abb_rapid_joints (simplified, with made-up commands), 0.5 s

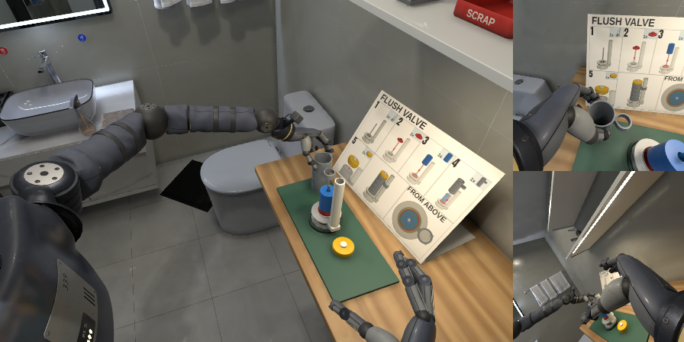R joints 59 58 -64 102 8 26 137, 551 -105 348, -13 99 -5, 89 14 43, 96, tips 15 -12 123, 21 106 124, 4 106 125, -13 107 122, -28 104 102. L joints 72 57 -81 68 81 -31 55, 716 397 125, 30 -52 -80, -87 -50 0, 51, tips 15 -13 124, 23 -79 125, 6 -80 125, -10 -40 63, -21 -39 57. Torso joints 741. Camera 354 -308 819, 16 71 -68, 96 -28 -7
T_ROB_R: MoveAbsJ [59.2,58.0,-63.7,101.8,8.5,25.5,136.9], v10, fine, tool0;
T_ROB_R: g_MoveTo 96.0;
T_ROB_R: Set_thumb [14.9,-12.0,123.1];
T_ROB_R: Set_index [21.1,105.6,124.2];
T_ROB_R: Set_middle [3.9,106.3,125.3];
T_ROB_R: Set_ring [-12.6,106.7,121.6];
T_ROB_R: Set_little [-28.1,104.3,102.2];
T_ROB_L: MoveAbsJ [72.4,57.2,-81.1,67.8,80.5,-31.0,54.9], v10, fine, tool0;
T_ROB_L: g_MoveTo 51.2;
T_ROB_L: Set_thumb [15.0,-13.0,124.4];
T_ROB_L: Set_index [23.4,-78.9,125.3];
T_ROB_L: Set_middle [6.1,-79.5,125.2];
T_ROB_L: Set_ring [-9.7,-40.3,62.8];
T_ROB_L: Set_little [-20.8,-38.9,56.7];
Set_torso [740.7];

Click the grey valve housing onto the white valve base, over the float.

T_ROB_R: MoveAbsJ [59.0,58.0,-63.6,101.7,8.5,25.6,136.8], v10, fine, tool0;
T_ROB_L: MoveAbsJ [81.5,59.6,-81.2,73.3,79.7,-40.4,58.7], v200, fine, tool0;
T_ROB_L: g_MoveTo 36.5;
T_ROB_L: Set_thumb [16.3,-33.8,121.4];
T_ROB_L: Set_index [22.4,-67.0,124.3];
T_ROB_L: Set_middle [6.1,-67.5,123.1];
T_ROB_L: Set_ring [-9.6,-40.2,58.0];
T_ROB_L: Set_little [-20.5,-39.0,52.8];
Set_torso [741.6];
